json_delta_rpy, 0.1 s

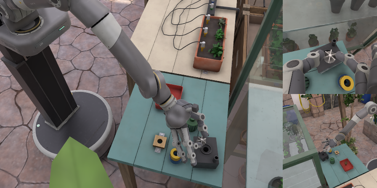R 917 -7 140, 77 -1 -64, -1 -100 0, 27, tips 0 -26 176, 30 107 170, 0 25 178, -30 94 176. Camera 978 -438 947, -36 48 -80, 84 54 -5

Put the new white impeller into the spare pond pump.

{"arm": {"position": {"x": 6.3, "y": 1.2, "z": -4.5}, "grip": 0.08}}
